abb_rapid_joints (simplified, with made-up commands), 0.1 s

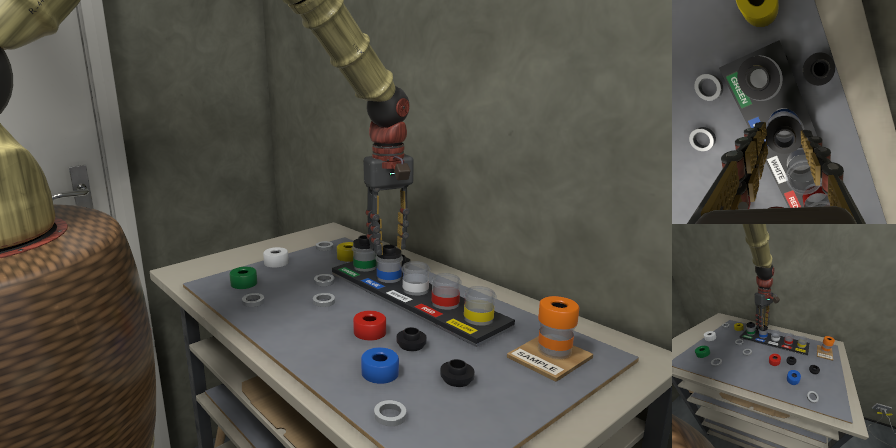R joints -3 47 26 64 0 42 -65, 738 36 962, 0 0 -100, 93 -37 0, 43. Torso joints 412. Base. Camera -14 -751 1360, 58 75 -31, 78 -62 -3
MoveAbsJ [-2.9,47.2,25.8,64.3,-0.3,42.2,-65.0], v10, fine, tool0;
g_MoveTo 43.5;
Set_torso [411.5];
Set_base [0.0,0.0,0.0];

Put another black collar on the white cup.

MoveAbsJ [-3.2,46.0,25.2,64.4,-0.1,43.3,-57.4], v150, fine, tool0;
Set_base [0.1,0.1,0.0];
